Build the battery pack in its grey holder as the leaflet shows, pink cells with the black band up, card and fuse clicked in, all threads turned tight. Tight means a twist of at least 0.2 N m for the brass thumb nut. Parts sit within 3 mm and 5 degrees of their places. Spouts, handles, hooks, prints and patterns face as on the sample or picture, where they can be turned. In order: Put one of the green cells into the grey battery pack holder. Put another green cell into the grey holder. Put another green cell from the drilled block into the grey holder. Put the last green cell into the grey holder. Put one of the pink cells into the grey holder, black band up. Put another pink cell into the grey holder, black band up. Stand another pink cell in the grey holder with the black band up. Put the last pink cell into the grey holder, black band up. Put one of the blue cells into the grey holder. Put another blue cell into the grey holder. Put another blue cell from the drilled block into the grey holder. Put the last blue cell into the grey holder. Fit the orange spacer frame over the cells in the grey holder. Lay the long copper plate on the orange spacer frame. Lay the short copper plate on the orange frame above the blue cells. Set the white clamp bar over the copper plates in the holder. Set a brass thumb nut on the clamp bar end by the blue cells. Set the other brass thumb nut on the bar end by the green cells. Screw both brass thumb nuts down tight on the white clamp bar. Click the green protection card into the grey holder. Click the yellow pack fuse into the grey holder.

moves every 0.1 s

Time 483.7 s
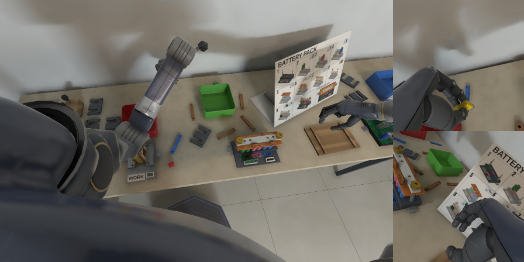C562 R625641333483598498429489570032t515523624i524570625m506570625r490540566l478540559e616578255 L477633382500600500555500416004t515464624i523445625m506445625r490457556l478458551e448618305 E522562

L550498483500515500500
L549498480500514500500
L549498478500514499500
L547498476500513499500e513497504
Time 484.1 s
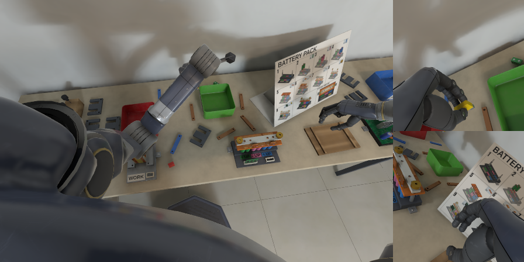C562 R625641333482598498429489570032t515523624i524570625m506570625r490540566l478540559e616578255 L500632374500600500535500406004t515464624i523445625m506445625r490457556l478458551e454618306 E522562

L546497473500512500500e513496505
L545497471500512500500e516497504
L544498470500512499500e517497503
L543498469500511499500
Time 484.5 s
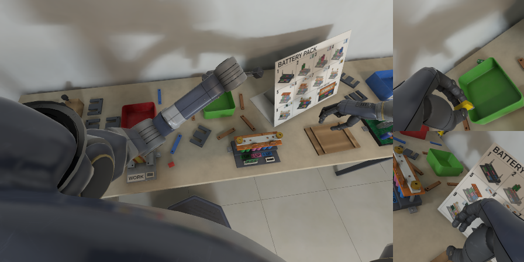C562 R625641333482598498429489570032t515523624i524570625m506570625r490540566l478540559e616578255 L518631363499600500519500402004t515464624i523445625m506445625r490457556l478458551e461616307 E522562

L542497468500510499500
L542498467500511500500
L542498467500510500500
L541500466500508500500
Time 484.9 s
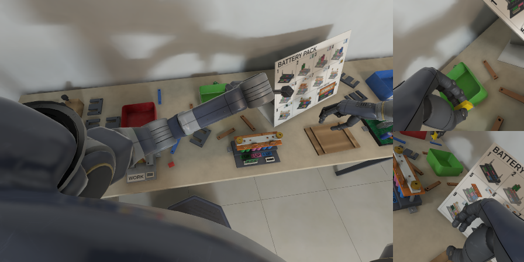C562 R625641333482598498429489570032t515523624i524570625m506570625r490540566l478540559e616578255 L540630347499600501501501400004t515464624i523445625m506445625r490457556l478458551e471614307 E522562

L540502465501507499500
L538505464502505499500e525493497
L536508462503503499500e526492495
L534511461504500499500
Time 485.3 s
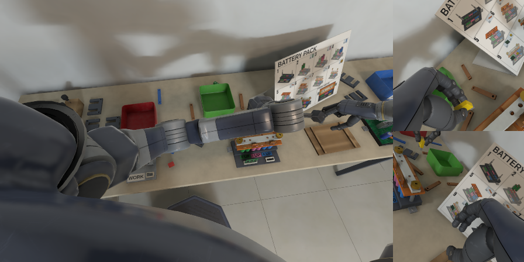C562 R625641333482598498429489570032t515523624i524570625m506570625r490540566l478540559e616578255 L557633331500600504493504400004t515464624i523445625m506445625r490457556l478458551e482611305 E522562

L533515460504497499500
L530519458505494500500
L526522458506491500500
L520527464507490500500
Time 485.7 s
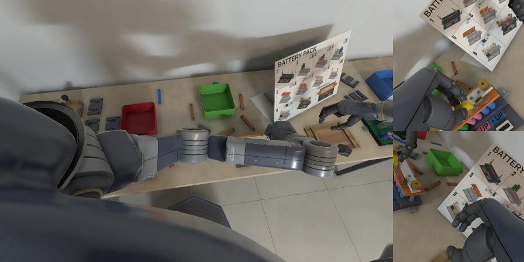C562 R625641333482598498429489570032t515523624i524570625m506570625r490540566l478540559e616578255 L571641314499599512502512401004t515464624i523445625m506445625r490457556l478458551e496608296 E522562

L515532471506490500500
L508538485504493499500
L502541499502496499500
L498534505
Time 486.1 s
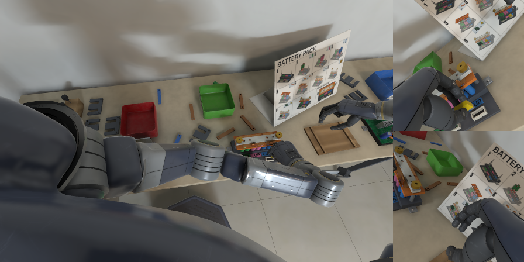C562 R625641334482598498429489570032t515523624i524570625m506570625r490540566l478540559e616578255 L575658307497598518513519403004t515464624i523445625m506445625r490457556l478458551e503607286 E522562

L497521504
L498510502
hold
hold
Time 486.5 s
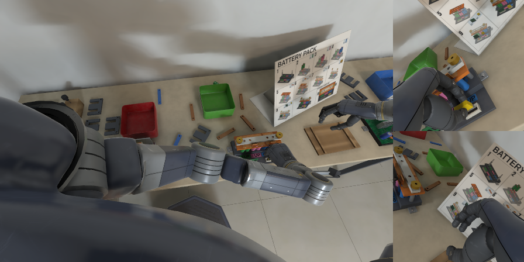C562 R625641333482598498429489570032t515523624i524570625m506570625r490540566l478540559e616578255 L575664308498598518513518403004t515464624i523445625m506445625r490457556l478458551e503607285 E522562

hold
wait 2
L498499500
L497499500
hold
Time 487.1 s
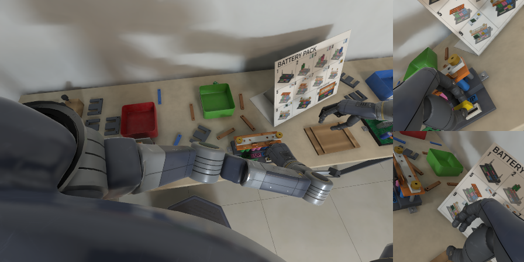C562 R625641333482598498429489570032t515523624i524570625m506570625r490540566l478540559e616578255 L575664308498598518513518403004t515464624i523445625m506445625r490457556l478458551e503607285 E522562

hold
hold
L499500499500499500500
L500501499
L500501499500499500500
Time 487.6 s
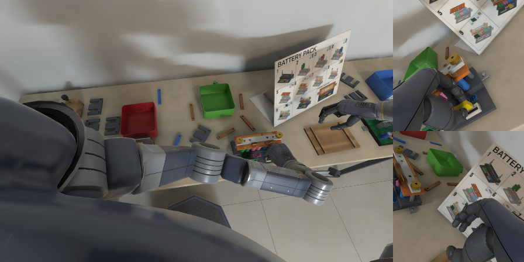C562 R625641333482598498429489570032t515523624i524570625m506570625r490540566l478540559e616578255 L575664308497598518514518403004t515464624i523445625m506445625r490457556l478458551e503607285 E522562

L500501500500498500500
L499502500
L499503499
L498504499
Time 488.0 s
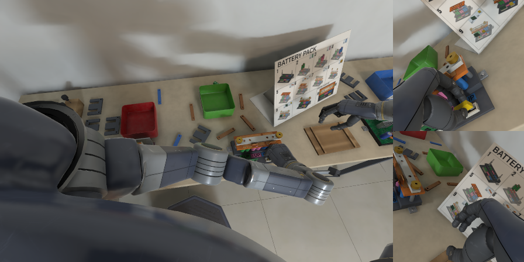C562 R625641333482598498429489570032t515523624i524570625m506570625r490540566l478540559e616578255 L576665308497598518516518403004t515464624i523445625m506445625r490457556l478458551e505606284 E522562

L498503500
L498503500
hold
hold
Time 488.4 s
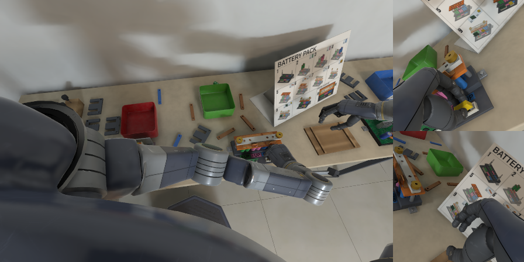C562 R625641334482598498429489570032t515523624i524570625m506570625r490540566l478540559e616578255 L576666308497598518516518403004t514464624i523445625m506445625r490457556l478458551e505606284 E522562

L498503500501500501500t501483494i499509497m500508496r500500501
L498505500502500501500t503471486i497515493m499515492r500501501l500500501
L498507500502500500500t505461478i496520490m498519488
L497508501502500500500
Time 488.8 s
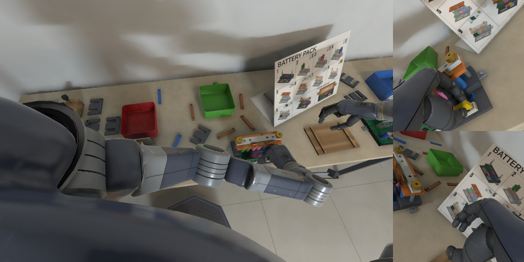C562 R625641334482598498429489570032t515523624i524570625m506570625r490540566l478540559e616578256 L576667308497598520516521403003t514463623i523446625m506445624r490457557l478458552e506606283 E522562

L497508501502500501500t506461478i496521490m498520489r500500499l501500499
L497509501502500501500
L497511501
L496513501
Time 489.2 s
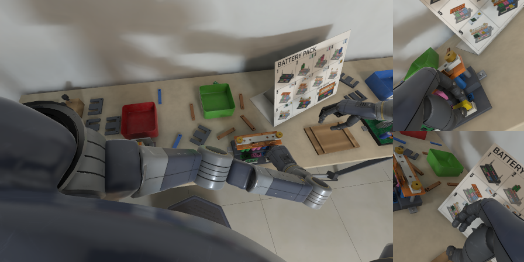C562 R625641334483598498429489570032t515523624i524570625m506570625r490540566l478540559e616578256 L577667309496597524515524404002t514463623i524446625m507445624r490457556l478459551e507605282 E522562

L496514501
L497513500
hold
hold
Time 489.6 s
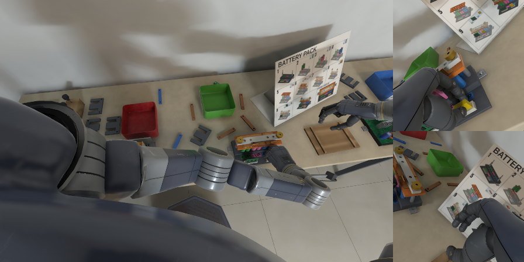C562 R625641334483598498429489570032t515523624i524570625m506570625r490540566l478540559e616578257 L577668309497597524516524404002t514462623i524445625m507445625r490457556l479459551e508605281 E522562

L498510501
L497508502
L497505502
L497503502
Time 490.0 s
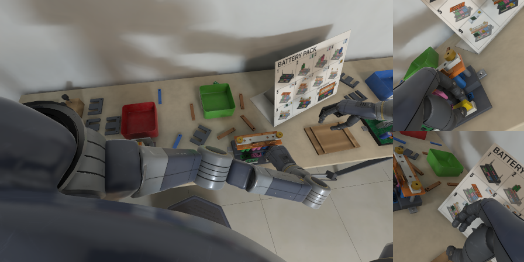C562 R625641334482598498429489570032t515523624i524570625m506570625r490540566l478540559e616578256 L576668309496597523516524404002t514462623i524445625m507445625r490457556l479459551e507605282 E522562

L498501502
L498499502
L498499502
hold
hold
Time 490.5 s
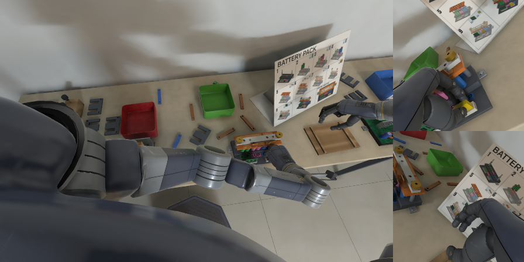C562 R625641334482598498429489570032t515523624i524570625m506570625r490540566l478540559e616578256 L576668309496597523515523404002t514462623i524446625m507445625r490457556l479459551e506606282 E522562

L498499502t503479491i497511495m498511494
L498498502t499500500i500501500m500501500
Lt500501500i500498500m500499500
L498497501t500502500i500497500m501497500
L498489498t500502500i500496500m500496500
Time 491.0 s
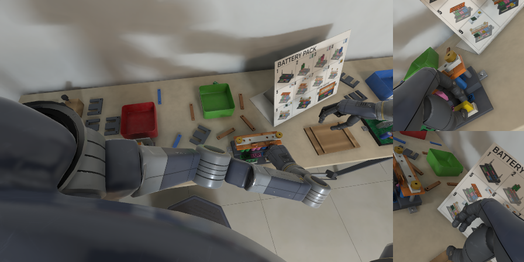C562 R625641334482598498429489570032t515523624i524570625m506570625r490540566l478540559e616578255 L575667309496597523515523404008t514466624i524444625m507443626r490457556l479459551e505606282 E522562

L499479494t500504500i500493500m500493500r500501502l500501501
L499467491500501500500t501504500r500503503l500502505e499497510
L497459490499503500500t501503501r500502506
L493461493497508500500t501509501i500490500m499490500r500501504
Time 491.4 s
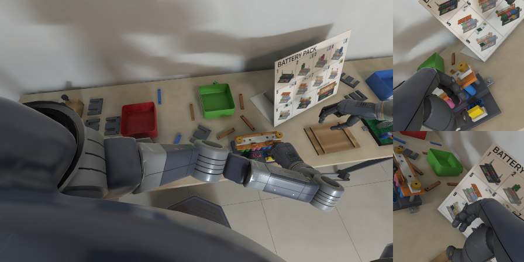C562 R625641333482598498429489570032t515523624i524570625m506570625r490540566l478540559e616578255 L575654306497597522513523403018t515470624i524437625m507437626r490460559l478460554e504606286 E522562

L489468498496512500500t500511500i500488500m499489500r500500503
L485473501496515500500r500500502l500500502
L484474503496516500500i500495500r500500502
L484475503495517500500r500500502
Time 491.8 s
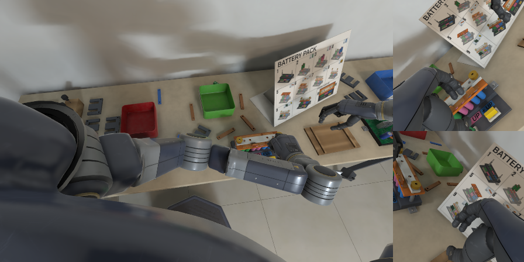C562 R625641333482598498429489570032t515523624i524570625m506570625r490540566l478540559e616578255 L570641306501599516492516402040t515480624i524426626m506426626r490460563l478461557e494610294 E522562

L485475503495517501500r500500502l501500502
L485476502495516501500r500500502
L487478502496514501500r500500502
L490484502497511501500l500500501
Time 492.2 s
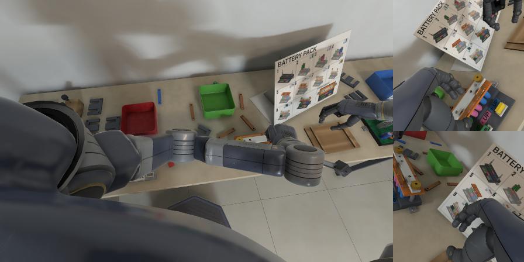C562 R625641333482598498429489570032t515523624i524570625m506570625r490540566l478540559e616578255 L565631307503600509468509406040t515481624i524426626m506426626r490460565l479461559e486613300 E522562

L493490501498507501500e494498508
hold
hold
L499500499500500500500
